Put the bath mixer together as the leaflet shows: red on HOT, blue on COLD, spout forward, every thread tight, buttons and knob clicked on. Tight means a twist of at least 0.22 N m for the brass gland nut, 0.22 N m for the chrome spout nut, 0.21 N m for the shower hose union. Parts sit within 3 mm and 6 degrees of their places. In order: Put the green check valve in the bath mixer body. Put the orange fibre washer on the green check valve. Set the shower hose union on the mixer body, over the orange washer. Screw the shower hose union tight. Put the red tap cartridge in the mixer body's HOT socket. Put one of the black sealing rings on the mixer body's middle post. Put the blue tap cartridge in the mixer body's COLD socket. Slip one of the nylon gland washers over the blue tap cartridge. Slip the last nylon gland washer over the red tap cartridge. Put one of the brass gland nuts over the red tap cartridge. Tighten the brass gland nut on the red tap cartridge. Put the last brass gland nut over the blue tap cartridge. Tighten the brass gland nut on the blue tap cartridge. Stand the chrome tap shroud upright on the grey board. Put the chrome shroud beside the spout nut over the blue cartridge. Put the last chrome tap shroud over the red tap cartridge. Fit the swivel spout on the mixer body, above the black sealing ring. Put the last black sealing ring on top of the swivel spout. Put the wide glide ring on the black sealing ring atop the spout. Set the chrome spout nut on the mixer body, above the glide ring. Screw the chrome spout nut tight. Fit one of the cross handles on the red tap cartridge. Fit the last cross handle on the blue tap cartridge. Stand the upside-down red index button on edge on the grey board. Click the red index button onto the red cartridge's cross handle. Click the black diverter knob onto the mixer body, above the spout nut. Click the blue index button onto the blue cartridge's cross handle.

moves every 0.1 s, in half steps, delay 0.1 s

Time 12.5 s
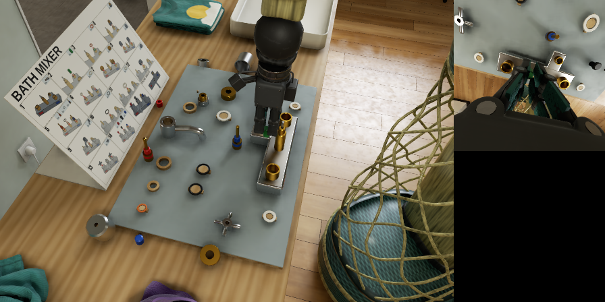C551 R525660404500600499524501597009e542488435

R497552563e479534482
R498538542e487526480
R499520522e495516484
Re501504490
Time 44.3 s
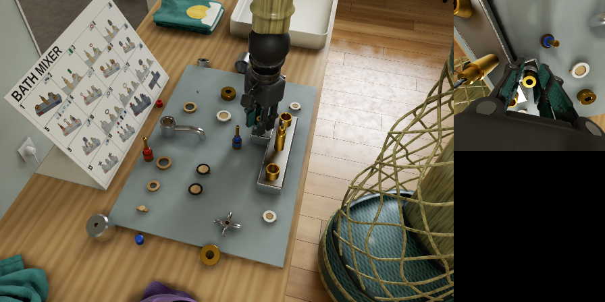C551 R524678420500600500446500584026e533501433

R500500500500606500500
R500498500500606500500
R500498500500606500500
R500498500500608500500
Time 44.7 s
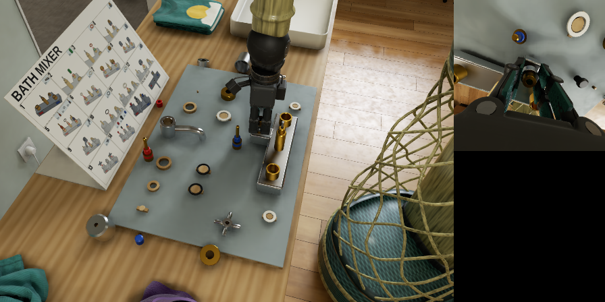C551 R524678420500600500524500597026e535501428

R500498500500608500500
R500498500500606500500
R500498500500606500500
R500498500500606500500
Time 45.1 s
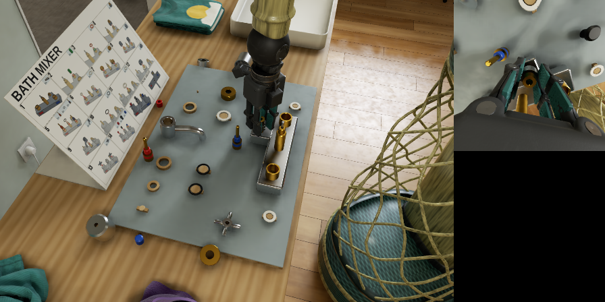C551 R524678420500600500588500548026e535501426

R500498500500606500500
R502498499500606500500
R502498499500606500500
R500498500500582500500
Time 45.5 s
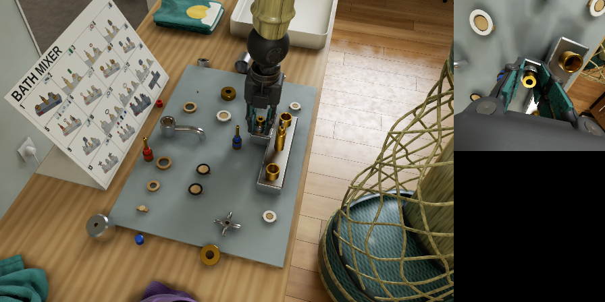C551 R524678420500600500595500469026e536501424

R500498500500540500500
hold
hold
R500498500500498500511
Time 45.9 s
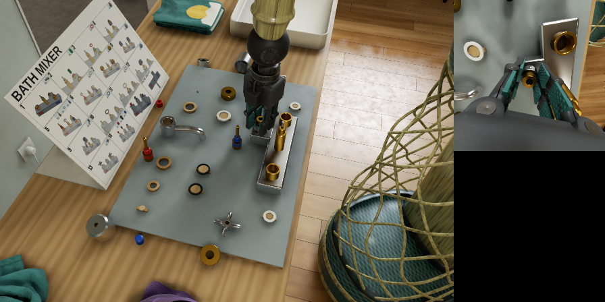C551 R524678420500600500577500436026e536501424

hold
hold
hold
R502500499500494500500
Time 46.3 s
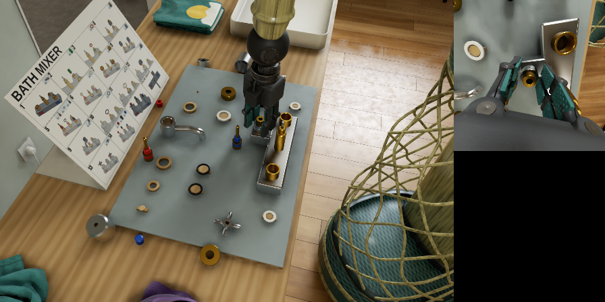C551 R524678420500600500577500436038e537501424

R502500499500456500500
R500500500500414500500
R500500500500398500500
R500500500500396500500
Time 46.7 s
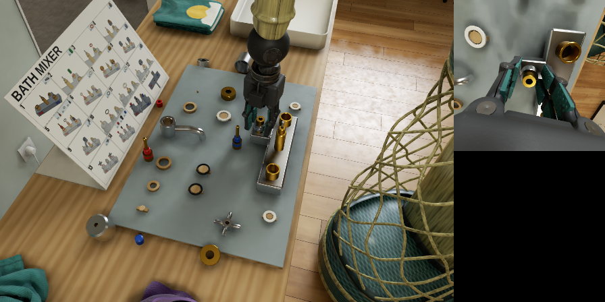C551 R524678420500600500594500465038e536501424

R502500499500396500500
R502500499500394500500
R500498500500394500500
R500498500500396500500
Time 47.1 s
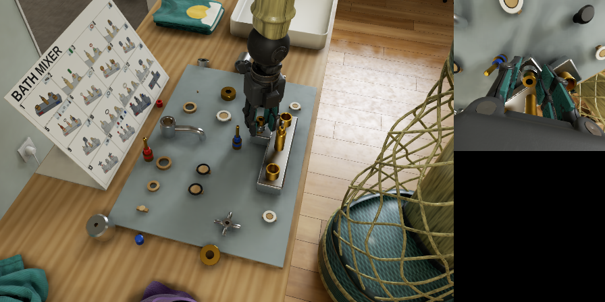C551 R524678420500600500590500543038e536501426

R500500500500396500500
R502500499500396500500
R502500499501396502500
R500500500501396502500
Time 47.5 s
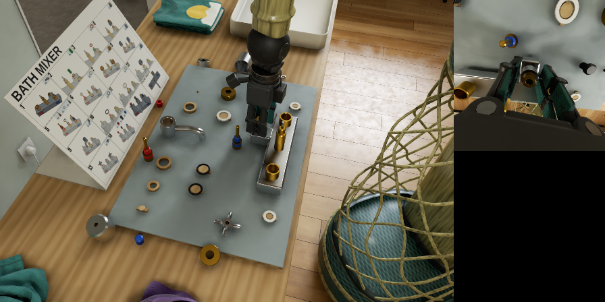C551 R524678420500600500531500595038e535501427

R500500500500396500500
R500500500500396500500e490500525
R500500500500396500500e489500528
R500498500502388499500
